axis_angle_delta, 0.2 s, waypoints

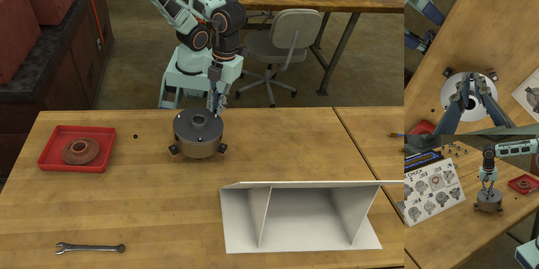R 422 149 1019, 0 0 -100, 42 91 0, 12. Base. Camera 1079 175 1583, -68 -7 -73, -16 99 6

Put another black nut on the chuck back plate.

position: 0.0 0.0 -0.8; rotation: 0.21 0.34 -0.92 0.1; gripper: 0.0
